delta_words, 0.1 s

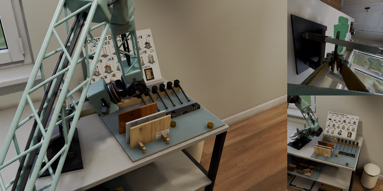R -326 648 847, -89 44 -15, -42 -90 -14, 8. Base. Camera 809, 1 53 85, 100 -2 0

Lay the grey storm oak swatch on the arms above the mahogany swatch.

R right 2 down 12 away 1 tipright 1 close 8 B500500500
